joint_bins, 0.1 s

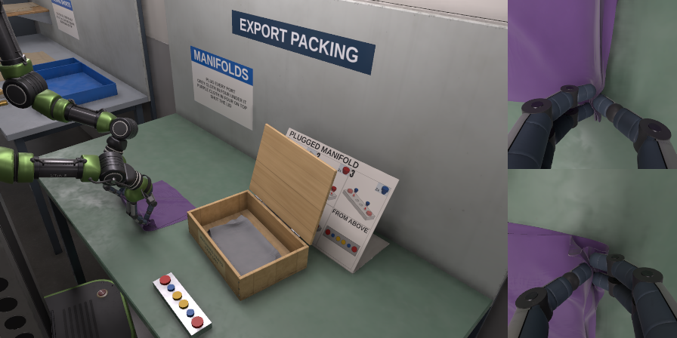R joints -1 -24 97 21 -36 148, 346 -192 45, 0 1 -100, -94 -34 0, 0, tips 0 -9 145, 12 5 146, -12 6 146. L joints -37 -2 79 28 -101 48, 308 -9 46, 7 -1 -100, -98 -21 -6, 0, tips 0 9 145, 12 -5 146, -12 -4 147. Torso joints 841. Base. Camera 208 -1238 871, 38 75 -54, 89 -45 1

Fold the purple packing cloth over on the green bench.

130 126 127 132 130 122 0 128 128 128 128 128 128 128 128 128 126 127 126 130 130 130 0 128 128 128 128 128 128 128 128 128 128 128 128 128
